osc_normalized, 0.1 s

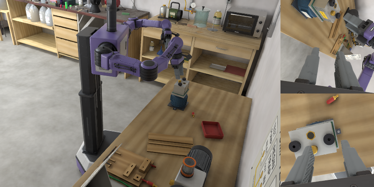R 518 -46 249, 26 -6 -96, -35 -94 -3, 50. L 415 201 331, 19 -80 -57, 15 -55 82, 30. Base. Camera 451 -1417 934, -11 84 -53, 98 17 6

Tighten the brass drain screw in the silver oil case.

[-0.006, -0.032, 0.015, -0.006, -0.051, 0.135, -0.06, 0.000, 0.000, 0.000, 0.000, 0.000, 0.000, 0.36, 0.000, 0.000, 0.000]
